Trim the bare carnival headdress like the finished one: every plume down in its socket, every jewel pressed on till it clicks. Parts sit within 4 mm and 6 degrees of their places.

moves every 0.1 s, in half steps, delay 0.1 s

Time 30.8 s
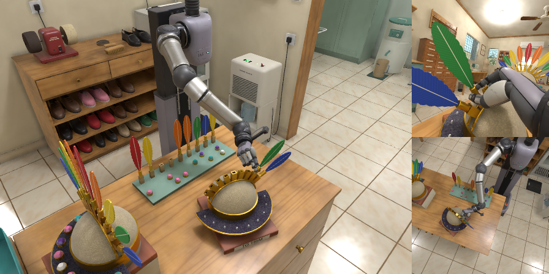C535 R541663437540552425451442434007t514524604i513551606m506538553r491536547e478611509

Ri499502500
hold
R495490513t499500500i500503500m500499502r500499502
R484478532t499502500i500502499m500498504r500499504
R463464551504500497500t499499500i500504499m500499506r500499504e436464476
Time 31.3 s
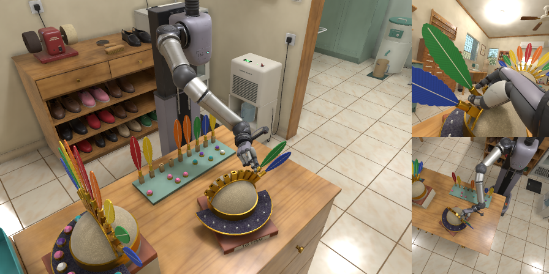C535 R540662438540552425451442434011t513522604i513555606m506537554r492535548e477610509

R438456565505502494500i500503500m500500504r500499505
R411454569510502489500m500500502r500499504
R390458565514504487500m500500502r500499504
R377464561516504486500r500500502
R372468558519506485500m500500502
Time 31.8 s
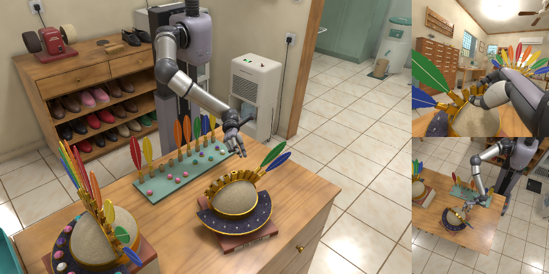C535 R524654450542555428447450431013t513521604i513558606m506536559r492534555e454601505

R369470559520504483500m500500502
R371470560520504483500
R369472559518504482500
R369476559517502484500
R368484556515502483500
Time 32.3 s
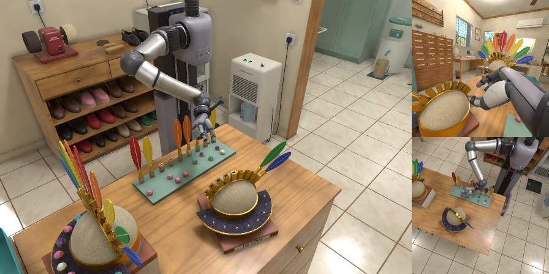C535 R497649462547559434440466427013t513521604i513558606m506536562r492534555e421597514

R370496553514502482500
R372516549512504481500e374524638
R376540545510506480500e402516632
R387562546507508481500e432502607
R401580553505508480500e455500585
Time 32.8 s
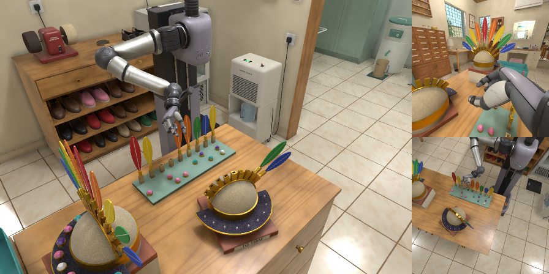C535 R470651473553558439435481426013t513521604i513558606m506536562r492534555e396601541

R411594556503508481500e473500558
R415602553501506480500
R418602537499504479500
R422594512499500479500
R432582488500498482500
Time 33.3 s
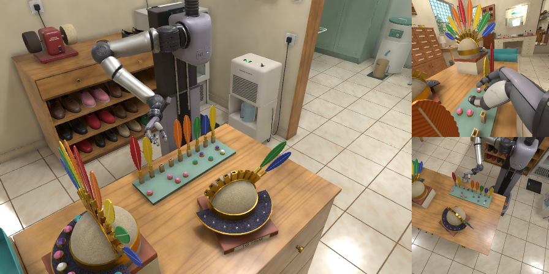C535 R451671483558551437430492429013t513521604i513558606m506536562r492534555e392603549

R441572470499496484500
R449560463498494486500
R456550462499494488500
R468536470499496493500
hold
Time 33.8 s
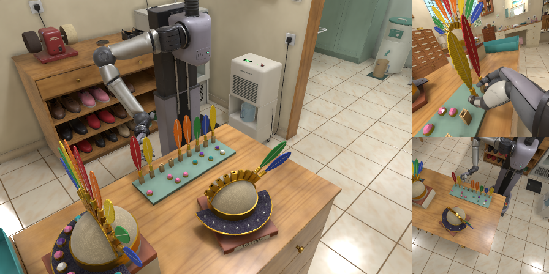C535 R439685477566543438432499427013t513521604i513558606m506536562r492534555e395606544

R495506493
hold
R502498501500500500500
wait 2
R511506492499502497500
R520512483
